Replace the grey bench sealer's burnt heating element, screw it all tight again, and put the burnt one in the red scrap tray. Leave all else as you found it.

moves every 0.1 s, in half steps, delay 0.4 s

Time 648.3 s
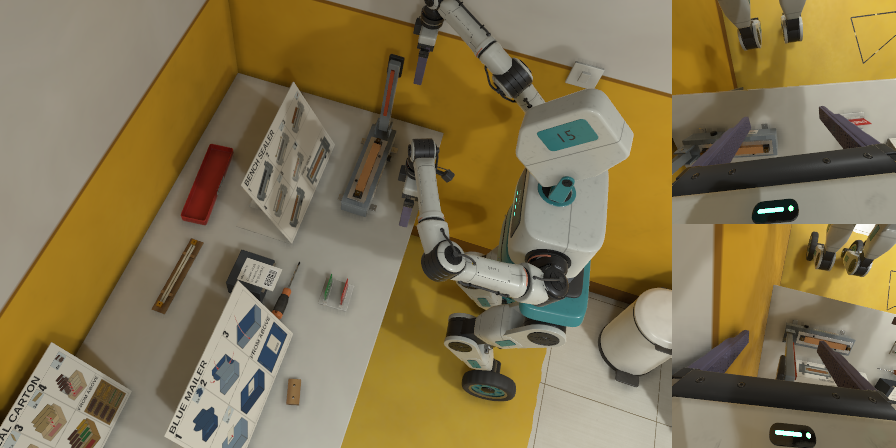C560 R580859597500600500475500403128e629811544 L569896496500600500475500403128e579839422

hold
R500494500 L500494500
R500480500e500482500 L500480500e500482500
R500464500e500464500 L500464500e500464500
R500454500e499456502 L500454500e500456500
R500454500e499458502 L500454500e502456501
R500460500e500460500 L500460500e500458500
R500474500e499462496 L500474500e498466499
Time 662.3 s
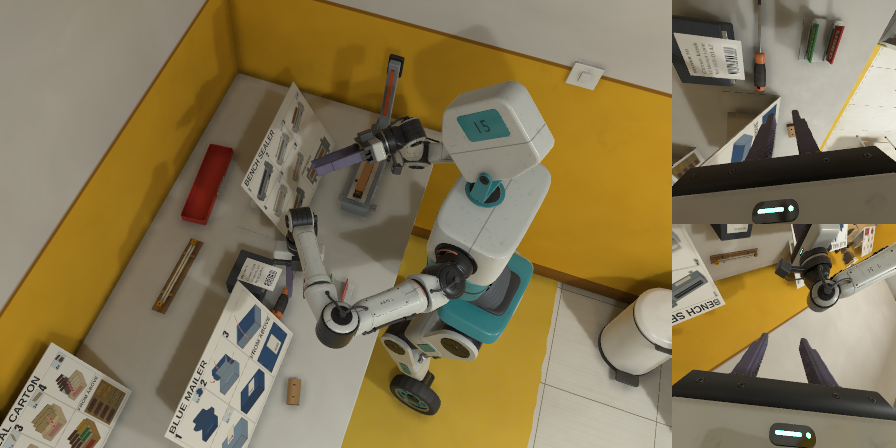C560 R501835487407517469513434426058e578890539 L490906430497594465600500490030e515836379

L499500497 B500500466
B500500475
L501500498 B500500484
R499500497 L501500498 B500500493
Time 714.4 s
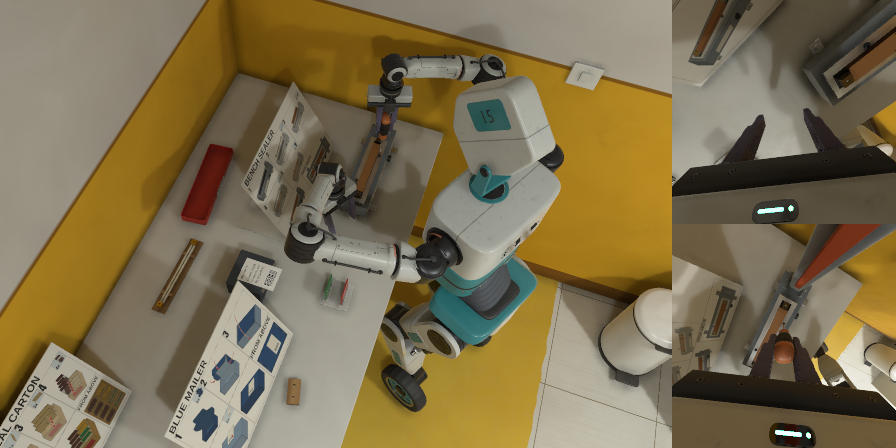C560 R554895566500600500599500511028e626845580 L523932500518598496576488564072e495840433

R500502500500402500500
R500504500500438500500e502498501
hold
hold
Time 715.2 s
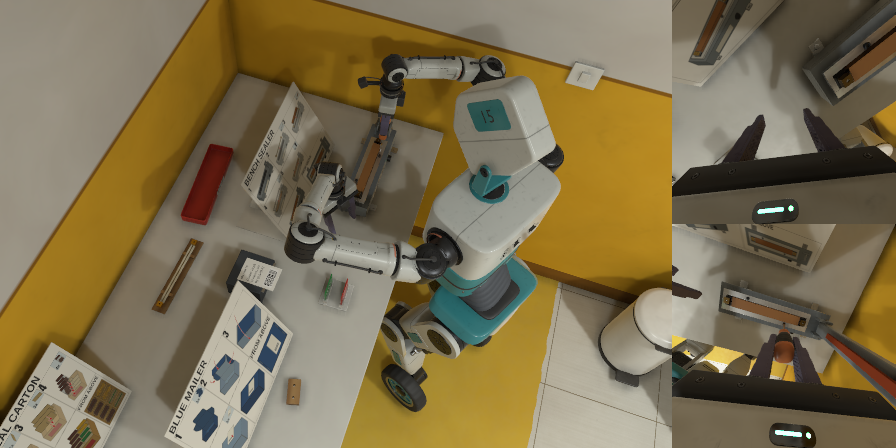C560 R554895565500600501518499598028e625846580 L523932500518598496576488564072e495840433

R501496498500586500500e509472499
R500498500500604500500
R500498500500606500500
R500498500500606500500
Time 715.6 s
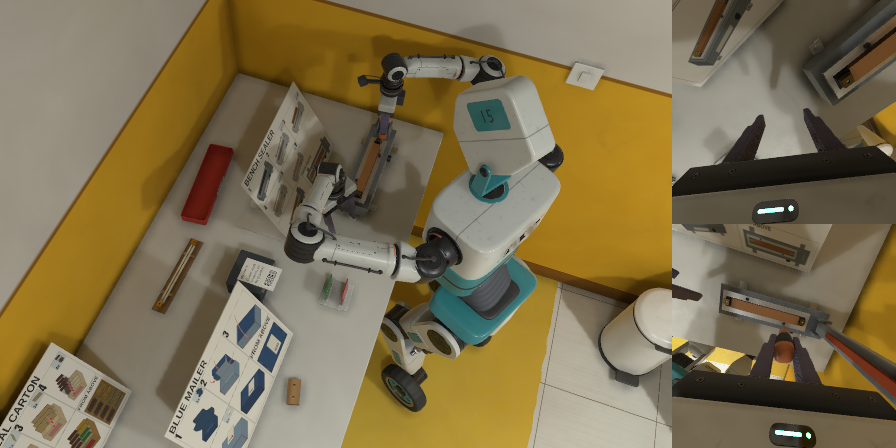C560 R554894566500600500525500597028e625845580 L523932500518598496576488565072e495840433

R500500500500606500500e504488499
R500500500500606500500
R500498500500606500500
R500500500500606500500
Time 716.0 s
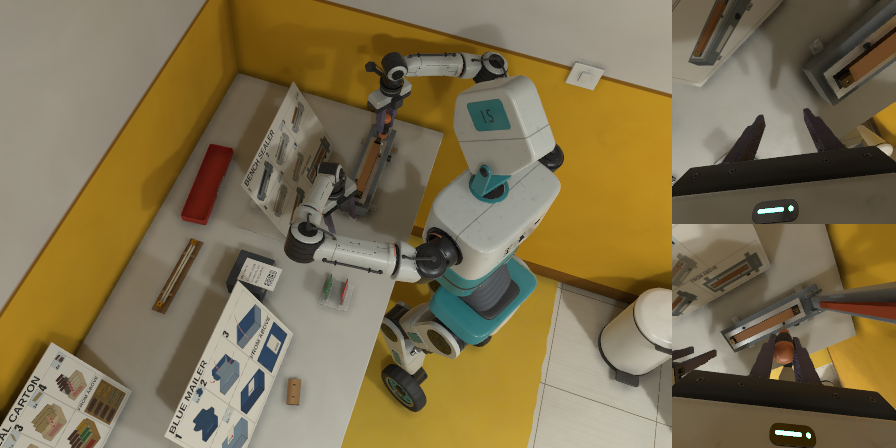C560 R554894566500600500585500552028e626842580 L523932500518598496576488564072e495840433

R500500500500606500500e503488499
R500500500500606500500
R500498500500606500500
R500500500500606500500e501490498
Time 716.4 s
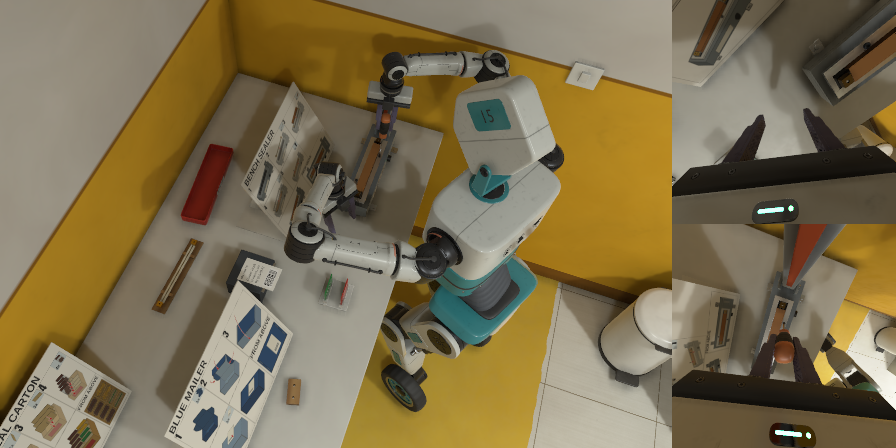C560 R554894566500600500597500474028e627840580 L523932500518598496576488565072e495840433

R500500500500606500500
R501498498500606500500
R500500500500606500500e503486497
R500500500500606500500
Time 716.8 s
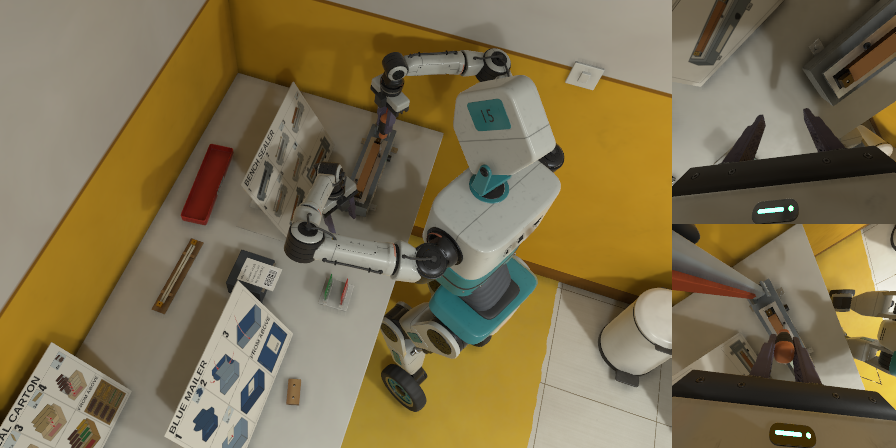C560 R554894566500600500548500412028e627838580 L523932500518598496576488565072e495840433

R500498500500606500500
R500500500498606499500
R500500500498606499500e503486497
R500498500500606500500
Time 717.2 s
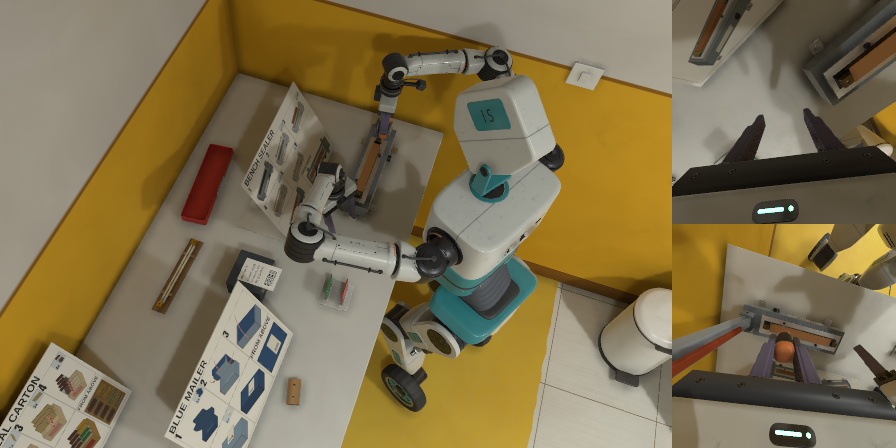C560 R554894566500600501470501405028e628836579 L523933500518598496576488565072e495840434

R500498500502606501500
R500500500500606500500e503488497
R500500500499600502500
R500506500500562500500
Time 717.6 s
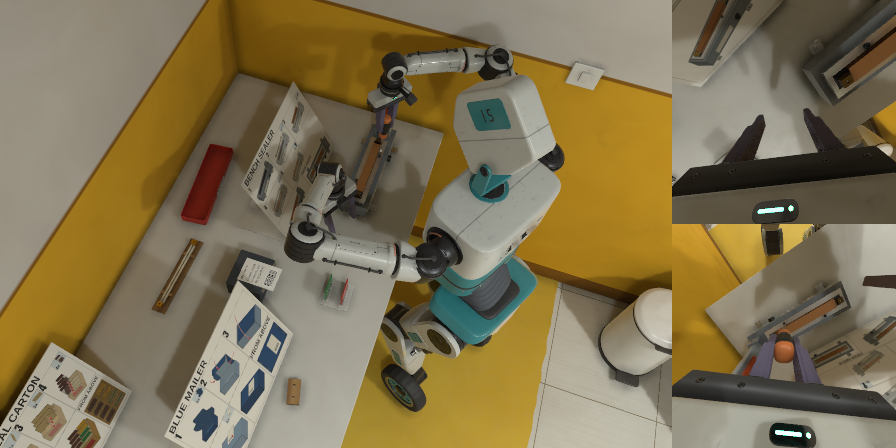C560 R554894566500600500415500447028e628833578 L523932500518598496576488564072e495840433

R500512500500514500500
R500510500500458500500
R500502500500414500500e501508503
R500502500500396500500
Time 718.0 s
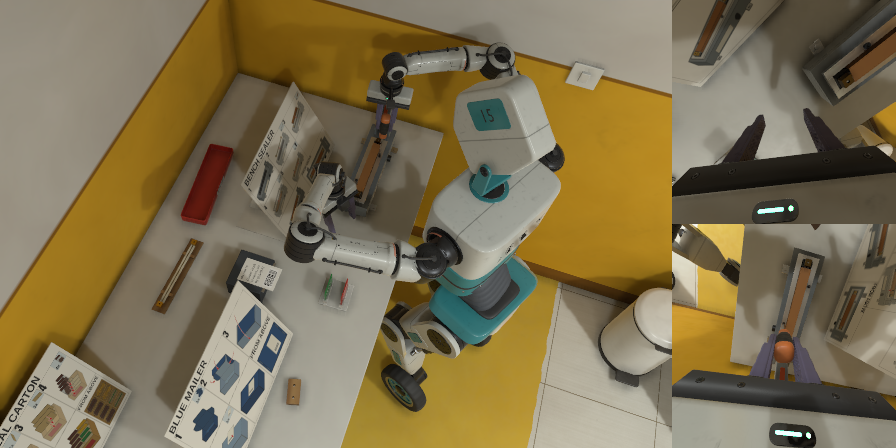C560 R554894566500600500403500523028e628830578 L523932500518598496576488565072e495840434

R500502500500394500500
R500502500500394500500e499512504
R500502500500392500500
R500502500500392500500
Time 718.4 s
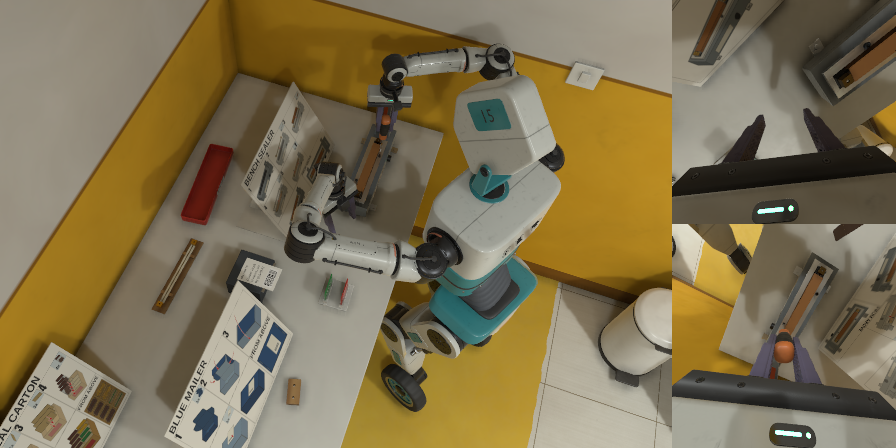C560 R554895566500600500401500489028e628832578 L523932500518598496576488564072e495840434

R500502500500394500500e501508503
R500502500500394500500
R500502500500394500500
R500502500500394500500
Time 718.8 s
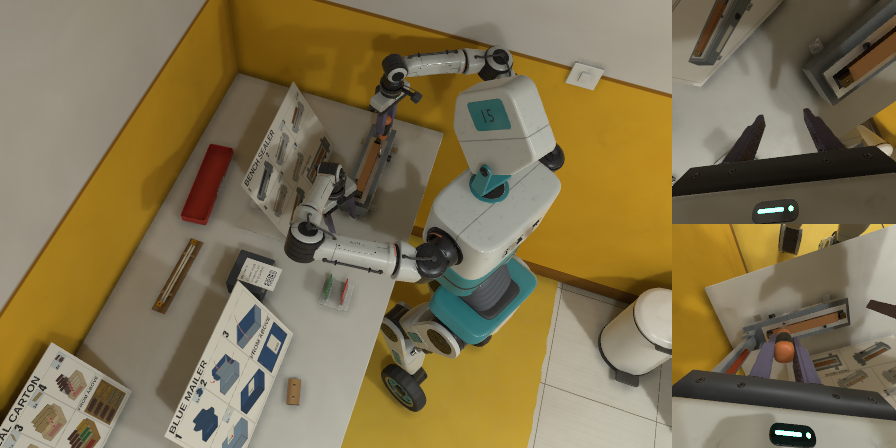C560 R554895566500600500440500420028e628835579 L523932500518598496576488564072e495840433

R500502500500394500500e499508502
R500502500500394500500
R500502500500394500500
R499502502500394500500e499508502
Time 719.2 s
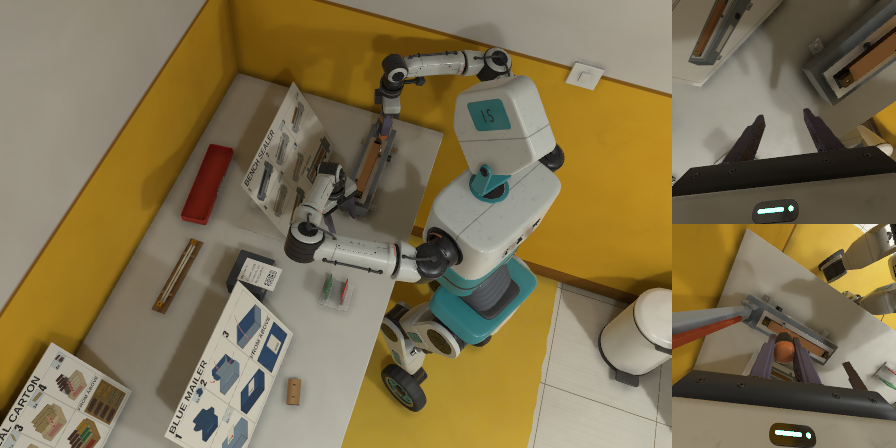C560 R554895566500600500516500401028e627837579 L523932500518598496576488565072e495840433

R500502500500394500500
R500502500500394500500
R500502500500394500500e500504500
R500502500500394500500
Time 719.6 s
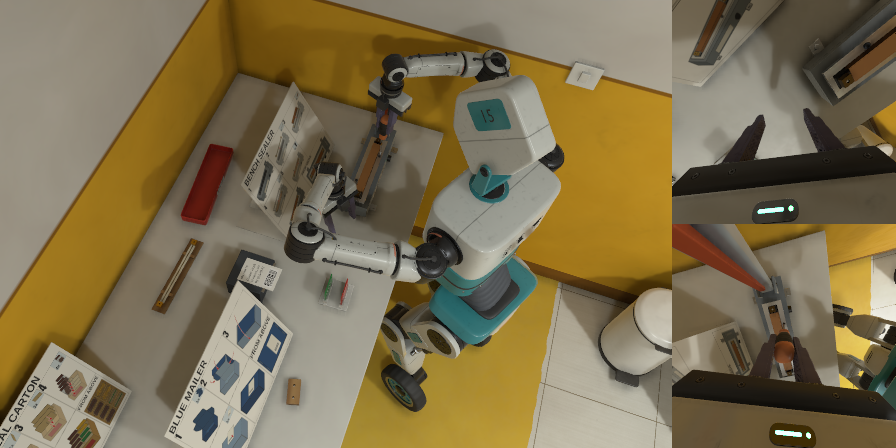C560 R554895566500600500582500443028e627839580 L523932500518598496576488565072e495840433

R500502500500392500500
R500502500500392500500
R500502500500394500500e497506501
R500502500500394500500
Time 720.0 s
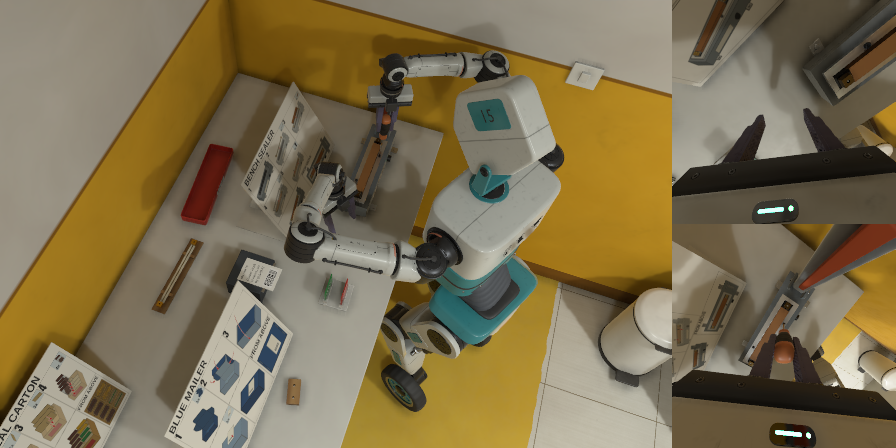C560 R554895566500600500598500520028e627841580 L523933500518598496576489564072e495840434

R500502500500402500500
R500502500500438500500
hold
hold
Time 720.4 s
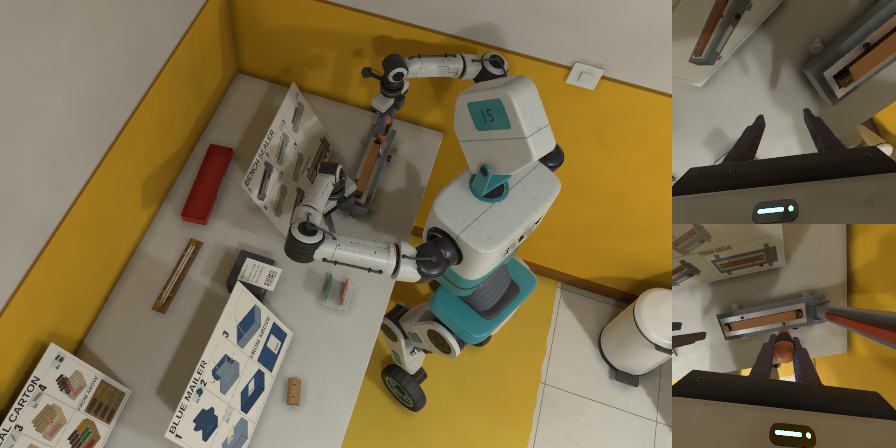C560 R554895566500600500561500579028e626842580 L523932500518598496576488564072e495840433

hold
R500496500
R500490500500508500500e501488498
R500490500500546500500e499486497
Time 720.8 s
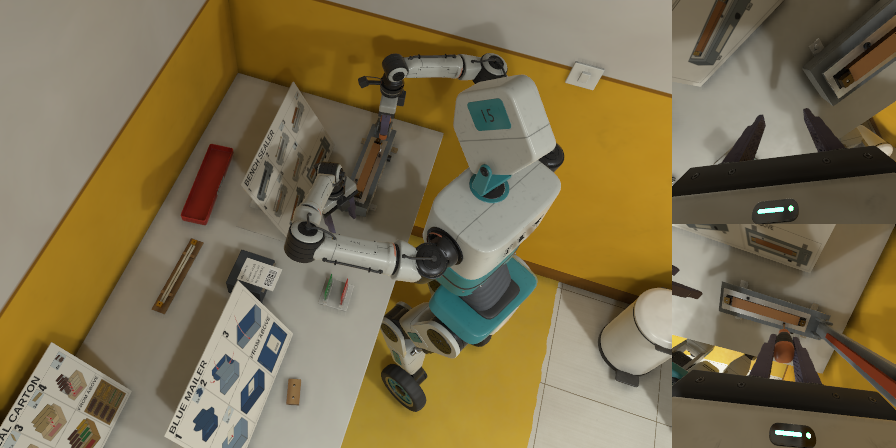C560 R554895566500600500518500598028e626844580 L523932500518598496576488565072e495840434

R500494500500586500500e501490498
R500498500500602500500
R500500500500604500500
R500500500500606500500e503490499
R500500500500606500500
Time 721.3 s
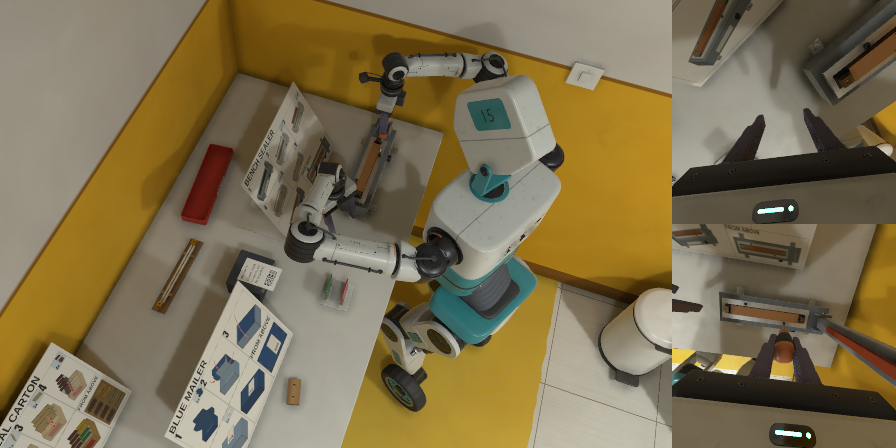C560 R554894566500600500532500595028e626842580 L523932500518598496576488564072e495840434

R500498500500606500500
R500498500500606500500e503490499
R500500500500606500500
R500500500500606500500
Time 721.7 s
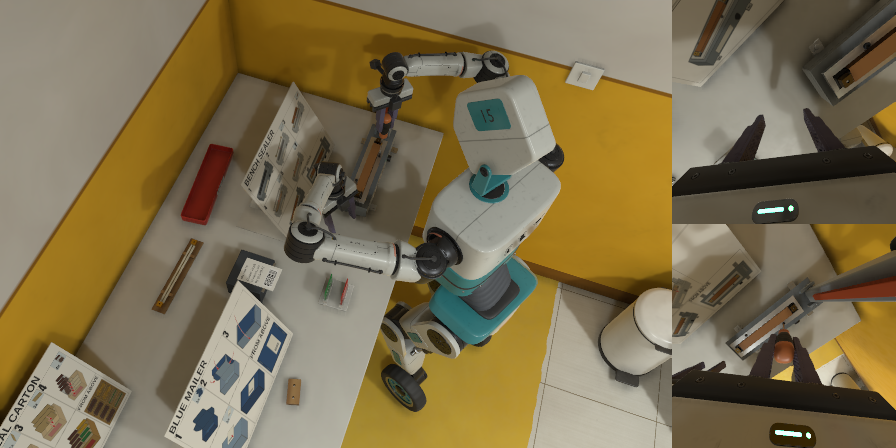C560 R554894566500600500594500534028e626841580 L523932500518598496576488564072e495840433

R500500500500606500500e501488498
R500500500500608500500
R500498500500608500500
R500500500500606500500e501486496
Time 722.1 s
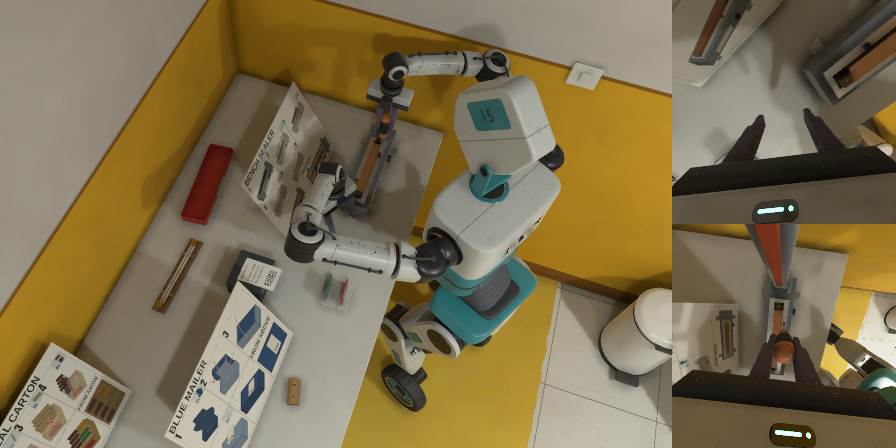C560 R554893566500600500594500465028e627839580 L523932500518598496576488564072e495840433

R498500499500606500500
R500498500500606500500
R500498500500606500500
R500500500500606500500e503488497
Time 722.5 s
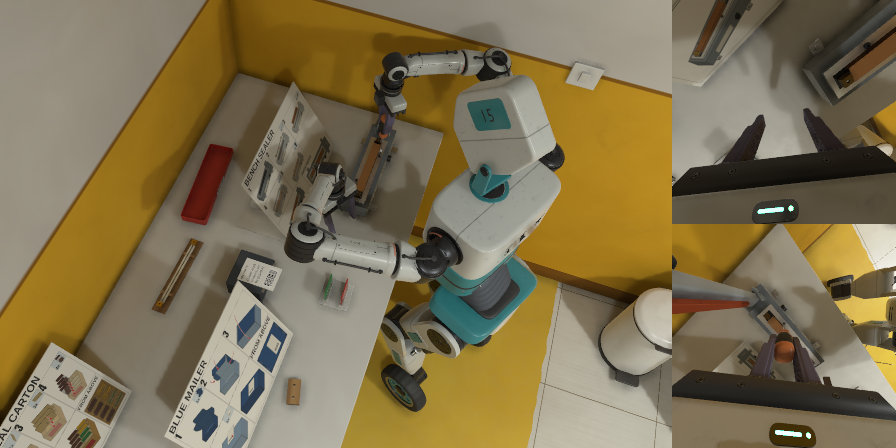C560 R554894566500600500529500404028e627837579 L523932500518598496576488565072e495840434

R501500498499606502500
R500498500499606502500
R500500500498606499500e501484496
R500500500498606499500
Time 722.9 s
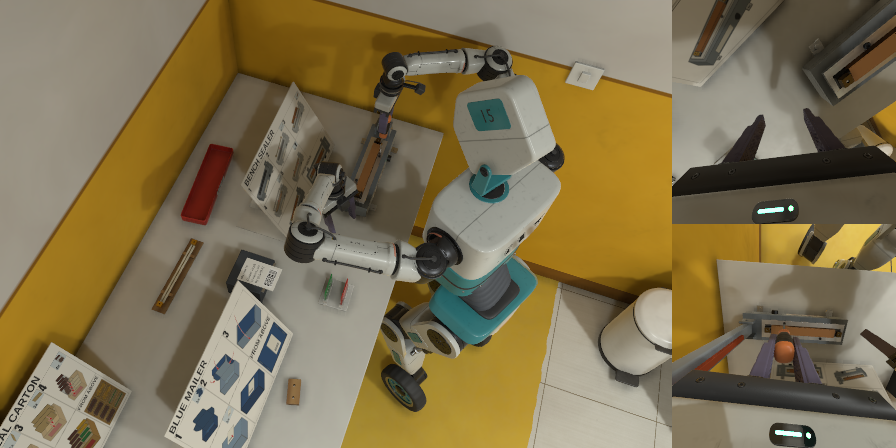C560 R554894566500600500451501413028e627835579 L523932500518598496576488564072e495840433

R500500500500606500500
R500500500500598500500
R500506500500562500500
R500512500500514500500e503496499
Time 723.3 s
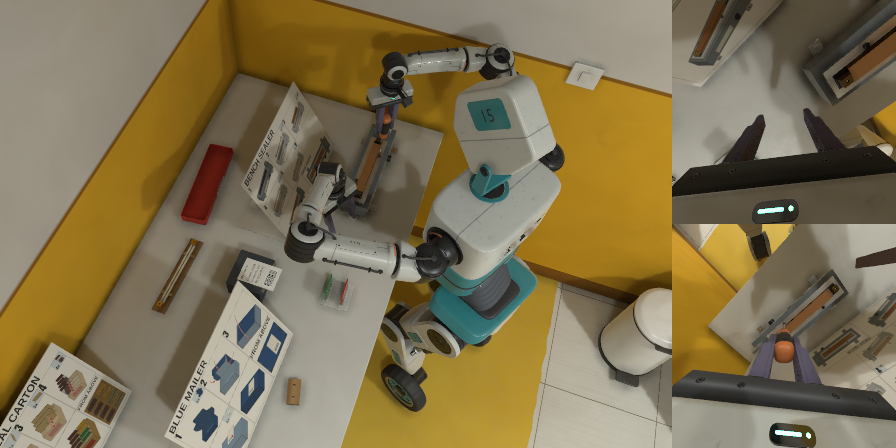C560 R554894566500600500403500475028e628832578 L523932500518598496576488564072e495840433

R500510500500458500500
R500502500500414500500
R500502500500396500500
R500502500500394500500e501512504
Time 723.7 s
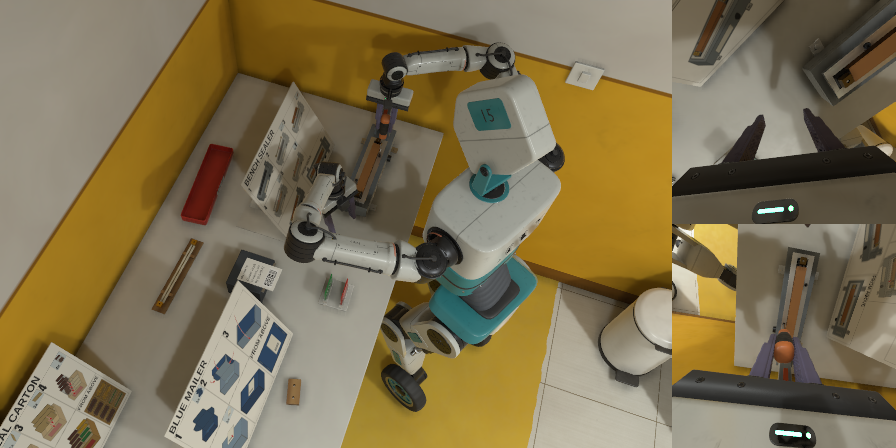C560 R554894566500600500405500531028e628830578 L523932500518598496576488565072e495840434

R500502500500392500500
R500502500500392500500
R500502500500394500500e499514504
R500502500500394500500
